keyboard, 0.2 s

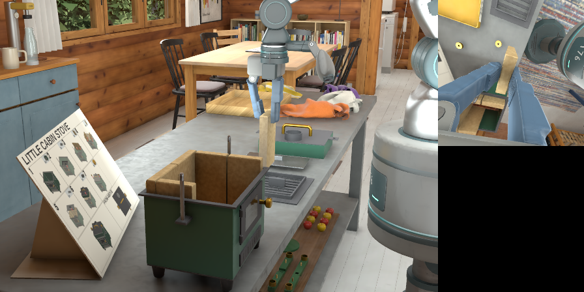R 128 318 1296, 0 100 0, 94 0 -35, 19. Base. Camera 590, 0 29 96, 100 0 0

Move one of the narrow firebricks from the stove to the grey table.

> d1 f55 w1 x19
